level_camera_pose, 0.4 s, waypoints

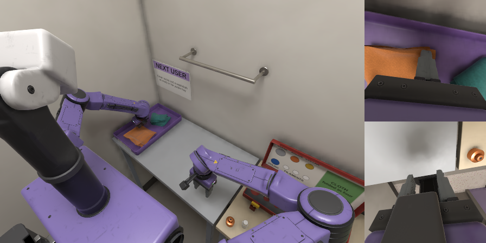R 34 736 381, 0 100 0, 74 0 -67, 47. L -332 812 864, -35 88 31, 67 0 74, 0. Base. Camera 1638, -5 68 73, 100 7 0
R508684345500600500574500433047 L417703466465588531567500574000 B500500500

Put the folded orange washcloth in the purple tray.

R509684345 L416703466463587533567500574000
